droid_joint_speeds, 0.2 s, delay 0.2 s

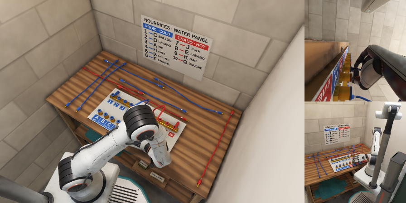R joints 56 46 127 -84 -102 -23, 439 -89 67, 84 37 -41, -27 92 29, 0, tips 20 53 152, 25 82 159, 10 64 89, -14 62 79, -31 60 72. Torso joints 589. Base. Camera -95 -352 1124, 58 14 -80, 24 -97 0

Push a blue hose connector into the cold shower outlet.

[-0.01, -0.35, 0.27, -0.09, 0.31, -0.33, 1.00, 0.000, 0.000, 0.000, 0.000, 0.000, 0.000, 0.000, 0.000, 0.000, 0.000, 0.000, 0.000, 0.000, 0.000, 0.000, 0.000, 0.000, 0.000, 0.00]
